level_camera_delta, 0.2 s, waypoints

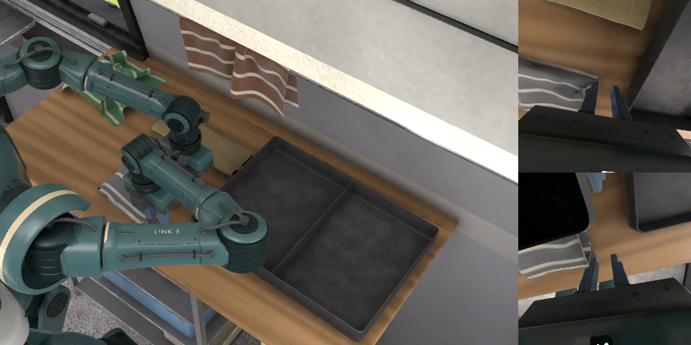R -215 1241 887, 5 100 0, 79 -4 -61, 23. L -151 1235 974, 0 100 -6, 80 -3 -60, 24. Base. Camera 1290, 0 78 63, 100 0 0

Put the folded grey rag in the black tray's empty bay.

R499486500500500500500 L498488504500500500500 B500500500
